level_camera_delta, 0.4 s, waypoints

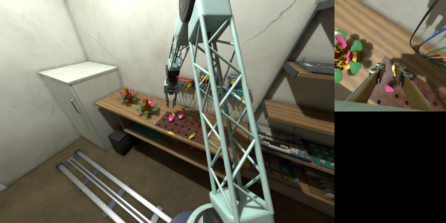R 32 571 867, -1 98 18, 100 3 -7, 36. Base. Head -20 37. Camera 682, 0 60 80, 100 0 0

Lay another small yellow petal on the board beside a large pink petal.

R525538491503487497500 B500500500
